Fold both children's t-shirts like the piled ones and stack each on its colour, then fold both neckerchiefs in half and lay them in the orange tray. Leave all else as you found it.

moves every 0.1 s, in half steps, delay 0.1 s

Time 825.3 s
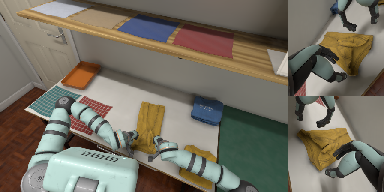C548 R526693331500600500484500599039t512513605i518565605m503565605e594648270 L494693338501600500446501416039t513486604i517435605m503435605e416639354

R498496497
R498498497m500501500 L498498497502500499500t500504500i500497500m500496500
R497510495504502499500 L496508498503502498500
R496518493508504502500 L494518499505504497500t500503500
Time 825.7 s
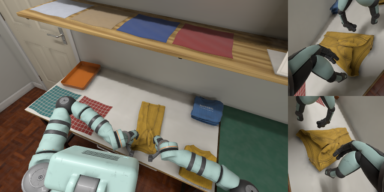C548 R526694331500600501484499599040t512513605i518565605m503566605e594650270 L494694339501600501445501416042t513488604i517433605m503433605e416640354

R493520493510504501500 L494520499507504496500
R493520493508504502500 L495520496507502496500
R495524496 L497524495
R498528497502500499500 L498526497
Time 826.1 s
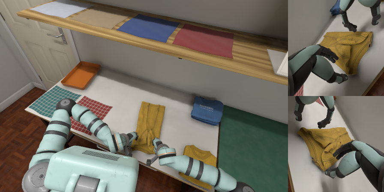C548 R525698330499600506487493599040t512513605i518565605m503566605e594654269 L493699339504600505444506418045t512490604i517432605m503432605e415644355

R501528497 L499528498
R499524498 L499526498
R499516498 L499516498
R499510498 L499508498
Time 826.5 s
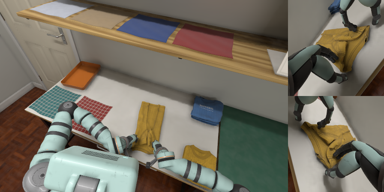C548 R525706330499600507487493599040t512513605i518565605m503566605e594659268 L493706339504600505444507418045t512490604i517432605m503432605e415650355

R499506498 L499506498
R499506498 L499506498
R499506498 L499506498
R499504498 L499506498
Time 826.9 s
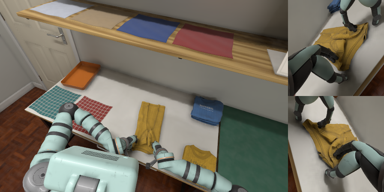C548 R525707330499600507487493599040t512513605i518565605m503566605e594661268 L493707339504600505444507418045t512490604i517432605m503432605e415651355

hold
R499500498t500499500i500501500
hold
L499500498
Li501499501
hold
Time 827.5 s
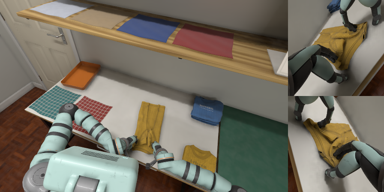C548 R525708330499600507487493599040t512513605i518566605m503566605e594661268 L493708339504600505444507418046t512490604i518431605m503431605e415651355

Rt500504500i500496500m500496500 Lt500496500i500504500m500504500
R498500501t500505500i500495500m500495500 L500500500t500495500i500505500m500505500
R498500504i500495500 L502500503t500495500i500505500
R499500506t500505500i500495500m500495500 L503500505t500495500i500505500m500505500
R499500506t500505500i500495500m500496500 L502500503t500496500i500505500m500505500
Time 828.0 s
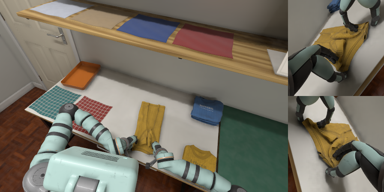C548 R525708331499600507487493599033t512516605i518561605m503561605e593661268 L494708339504600505444507418037t512486604i518436606m503436605e415652355

R499500506t500505500i500495500m500496500 L502500503t500496500i500506500m500504500
R498500504t500505500i500495500m500496500 L502500503t500496500i500506500m500504500
R498500504t500506500i500495500m500496501 L502500503t500496500i500506500m500504500
R498500504t500506500i500494500m500496501 L502500503t500496500i500506500m500504501
